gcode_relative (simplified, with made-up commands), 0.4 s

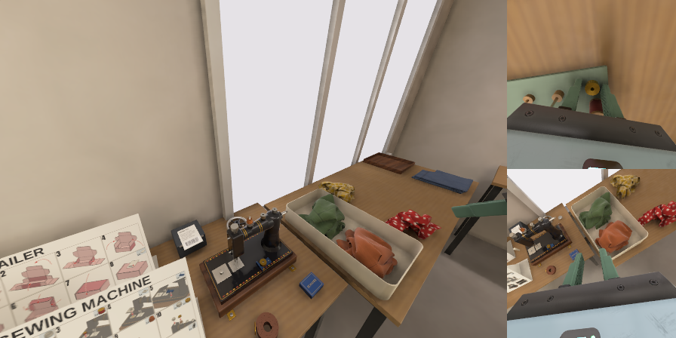R 376 -409 1249, 66 17 -73, 24 -97 -1, 30. L -4 831 825, 0 0 -100, 97 22 0, 36. Base. Camera 115 2 1465, 89 2 -45, 2 -100 0

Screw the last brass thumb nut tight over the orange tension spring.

T2 G91 G1 X0.0 Y0.0 Z0.0 A0.0 B0.0 C0.0 S16.6
